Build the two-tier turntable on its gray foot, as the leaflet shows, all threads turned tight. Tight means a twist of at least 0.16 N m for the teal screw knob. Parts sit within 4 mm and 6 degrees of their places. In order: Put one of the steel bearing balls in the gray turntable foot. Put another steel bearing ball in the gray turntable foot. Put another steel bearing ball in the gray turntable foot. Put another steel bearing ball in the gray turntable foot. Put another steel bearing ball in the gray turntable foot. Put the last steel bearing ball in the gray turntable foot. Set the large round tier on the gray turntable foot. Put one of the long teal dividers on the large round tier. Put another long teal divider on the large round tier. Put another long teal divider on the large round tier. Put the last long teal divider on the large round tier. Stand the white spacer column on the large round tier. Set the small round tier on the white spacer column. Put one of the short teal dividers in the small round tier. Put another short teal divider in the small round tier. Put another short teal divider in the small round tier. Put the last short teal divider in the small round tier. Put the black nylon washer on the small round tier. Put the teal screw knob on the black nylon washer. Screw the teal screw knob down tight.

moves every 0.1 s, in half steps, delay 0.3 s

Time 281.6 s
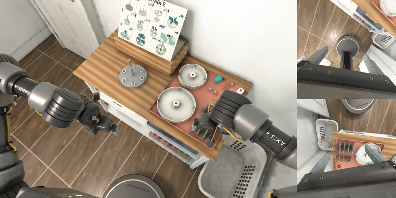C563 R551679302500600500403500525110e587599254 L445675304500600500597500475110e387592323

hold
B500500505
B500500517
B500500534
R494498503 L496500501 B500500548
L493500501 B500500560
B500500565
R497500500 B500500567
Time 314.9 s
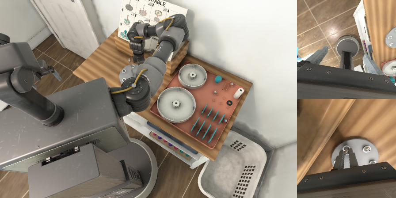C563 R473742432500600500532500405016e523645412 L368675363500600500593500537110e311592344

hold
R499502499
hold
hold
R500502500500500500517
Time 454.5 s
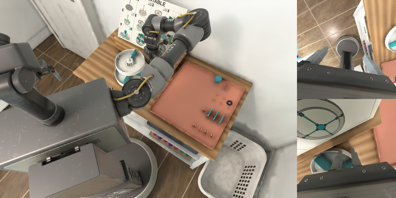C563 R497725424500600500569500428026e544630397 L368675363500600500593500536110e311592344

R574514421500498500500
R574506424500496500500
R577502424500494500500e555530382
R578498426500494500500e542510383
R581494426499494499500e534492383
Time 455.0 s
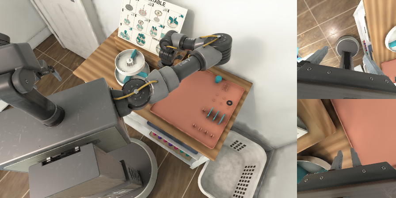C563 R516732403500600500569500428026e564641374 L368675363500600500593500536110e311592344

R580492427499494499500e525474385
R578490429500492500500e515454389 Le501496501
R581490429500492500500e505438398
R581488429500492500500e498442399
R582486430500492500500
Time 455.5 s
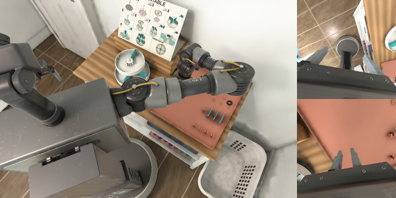C563 R538731383500600500573500432026e575642340 L368675363500600500593500537110e311592344

R582488430501492499500
R580496430501490499500
R575502431500490500500e482488424
R564510442499492499500e486500443
R544522460
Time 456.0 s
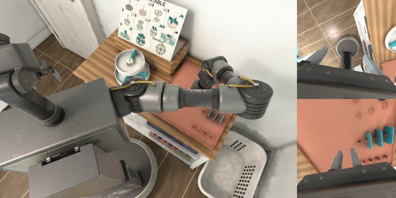C563 R561728364500600500579500438026e575629313 L368675363500600500593500536110e311592344

R525528480500498500500
R510524493
R501516499
R499510499
R499504501
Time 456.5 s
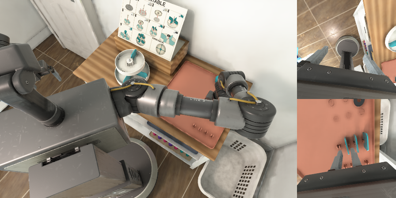C563 R575732351500600500582500443026e572629300 L368675363500600500593500536110e311592343

hold
R500500500
hold
hold
R499516499
R499530499
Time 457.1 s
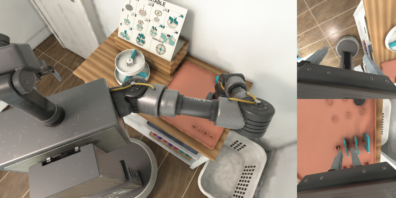C563 R576735351500600500582500443026e572631300 L368675363500600500593500537110e311592343

R499530501
R499524501499498499500
R500518500
R500510500500500500500
hold
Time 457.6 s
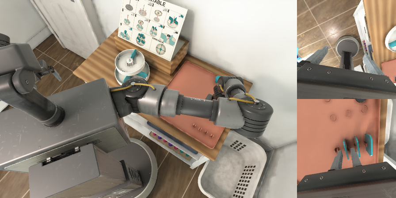C563 R575741351500600500582500443026e573633302 L368675363500600500593500536110e311592343

R499500499
hold
R500500500
R500500500500500500474
hold
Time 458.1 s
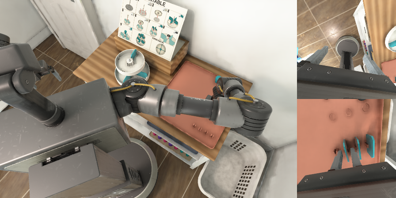C563 R575743350500600500582500443026e573635303 L368675363500600500593500537110e311592343

hold
hold
hold
hold
R499496501
R500482500
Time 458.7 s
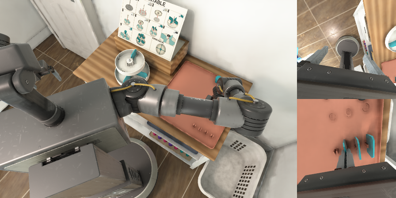C563 R575743350500600500583500443003e573635303 L368675363500600500593500537110e311592343

R500464500e496484493
R494458503e496480493
R485462511e499480501
R465472530500498500500e504490516
R445484547
R429494562500498500500
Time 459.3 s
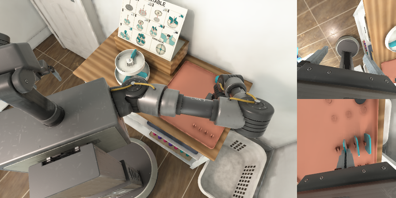C563 R575736351500600500582499443003e573631301 L368675363500600500593500537110e311592344

R420500570
R415506573500496500500e516520594
R415508570e509528602
R413510571499496501500e503530611
R412510570e495526619
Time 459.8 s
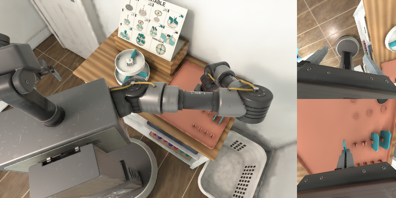C563 R560732364501600500583499445003e575631315 L368675363500600500593500537110e311592343

R411506568500498500500e485524620
R409504564501496501500
R407504561
R407500558500498500500
R403494554
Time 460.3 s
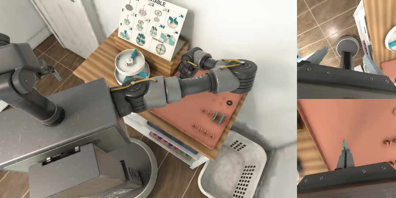C563 R536735383500600500585499447003e574639346 L368675363500600500593500537110e311592344

R400486548500498500500
R401476539500496500500e433508605
R401468531e426490600
R406452521e427466589 Le499502501
R415436510e432442573
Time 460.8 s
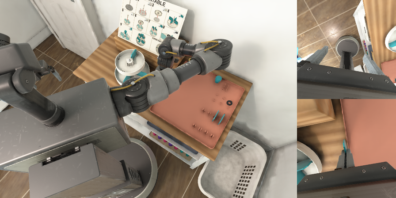C563 R509734398500600500586500449003e562645377 L368675363500600500593500536110e311592344

R433416501e441422551
R451404493500502500500e455406528
R458398490e460396512
R458402492497500500500e457390504
R443420503497496500500e444396507
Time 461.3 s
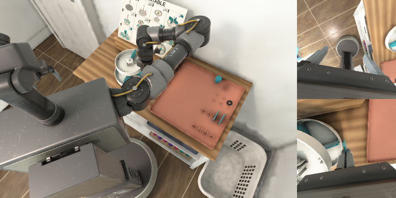C563 R484716403500600500587500450003e541628400 L368675363500600500593500537110e311592344

R426440516499494501500e428418517
R410466528499492501500e414448530
R406488534499490501500
R422510528499492501500
R445524520501494501500
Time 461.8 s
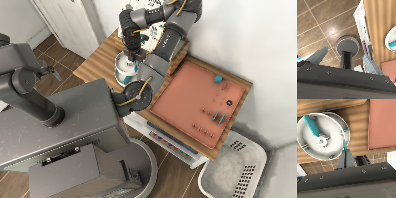C563 R468694404500600500588500452003e523604404 L368675363500600500593500537110e311592344

R473526511
R493520504
R500514500
R501508499
R500504500
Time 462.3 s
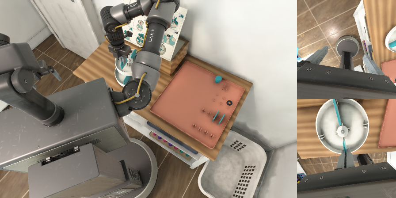C563 R453698410500600500590500457003e509606411 L368675363500600500593500536110e311592344

hold
hold
R501500499
hold
hold
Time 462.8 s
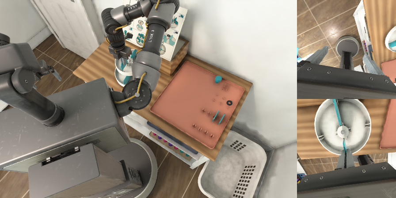C563 R453700410500600500590500457003e509607411 L368675363500600500593500536110e311592344

R501508499
R501518499
R501524499
R500524500
R500524500
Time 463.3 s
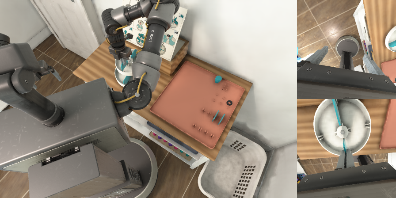C563 R453701409500600500590500457003e509607411 L368675363500600500593500537110e311592344

R499520501
R500516500
R500510500
hold
hold
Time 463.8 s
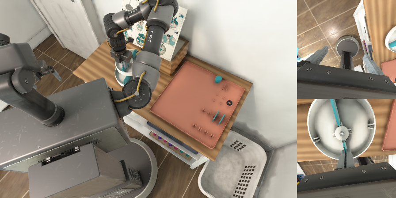C563 R453707410500600500590500457003e508612413 L368675363500600500593500537110e311592344

R499500499
hold
R500500500499500499523
hold
hold
hold
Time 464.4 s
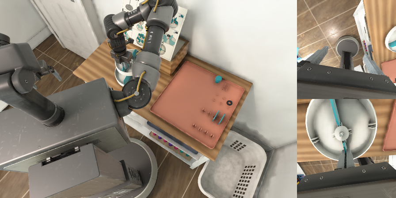C563 R453708409500600500590500457003e508613414 L368675363500600500593500537110e311592344

hold
hold
R500496500
R500480500
R501464499e508470488
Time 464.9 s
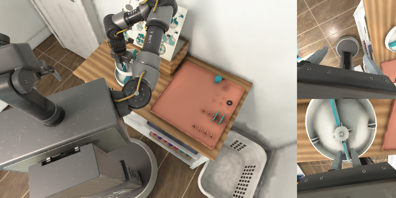C563 R453708410501600500590499457026e508613414 L368675363500600500593500536110e311592344

R513458496e522468483
R530464491500502500500e539476478
R557476486500504500500
R583488481500506500500
R596506477500506500500
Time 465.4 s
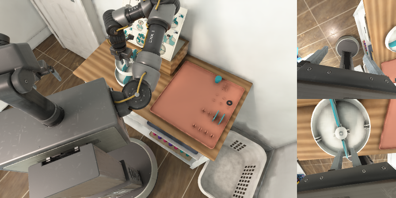C563 R455701409500600500590500457026e510608411 L368675363500600500593500536110e311592344

R600522476500506500500
R586538481500506500500
R570556488499506499500e562550470
R547576498499504499500e533550489
R531592501e517556501
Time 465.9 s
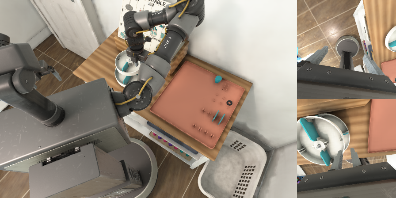C563 R480703403499600500587501451026e538615399 L368675363500600500593500536110e311592344

R530590500501502499500e520556498
R540578496e529562484
R564560487e557558453
R586544478501502501500
R593528469
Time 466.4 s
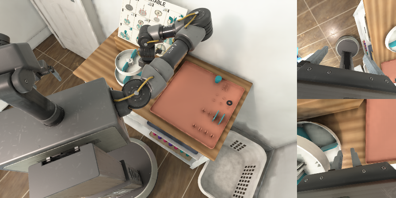C563 R490724403500600499586499449026e543627397 L368675363500600500593500537110e311592344

R597516463500502500500
R597508455
R594502449501504499500e563534370
R592498443e547514373 Le501498501
R592494441e537492377
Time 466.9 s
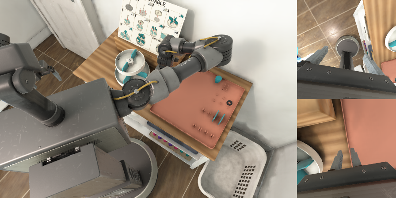C563 R514733396500600499585500448026e563640376 L368675363500600500593500536110e311592344

R588492439499502499500e525474382 Le501502499
R586490437e515456389 Le500502500
R585490436500502500500e506454394
R585488436500502500500
R584490434501502499500
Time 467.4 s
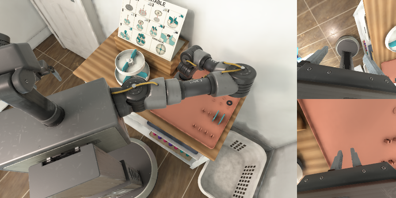C563 R539732380500600500584500446026e575642341 L368675363500600500593500536110e311592344

R582492433501502499500
R582492430500502500500e483484413
R581494432e481490420
R580500433500502500500e481492431
R574506438e484494450
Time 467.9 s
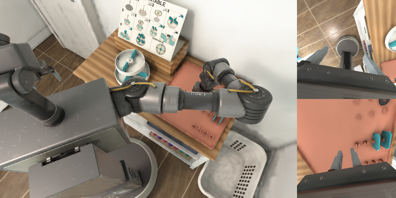C563 R563729362500600500583500445026e575633312 L368675363500600500593500536110e311592344

R559514452e489502464
R538522468499502499500
R519522485
R504518496
R500514500
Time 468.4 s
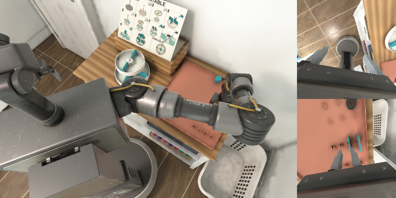C563 R582731347499600500583501444026e571631296 L368675363500600500593500537110e311592344

hold
R500502500
hold
hold
hold
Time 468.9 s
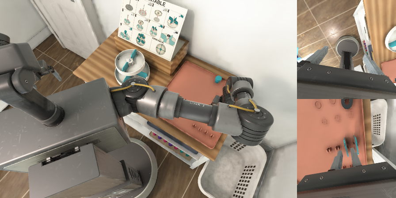C563 R583735346500600499582500443026e571633296 L368675363500600500593500537110e311592344

R497516500
R497530500
R499532499
R500526500
R499516499503500500500
R499508499
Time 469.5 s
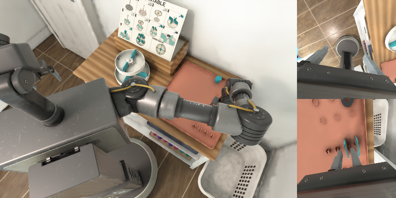C563 R583739346500600499582500443026e571635296 L368675363500600500593500536110e311592344

R499504499500500500500
hold
hold
hold
R500498500500500500474
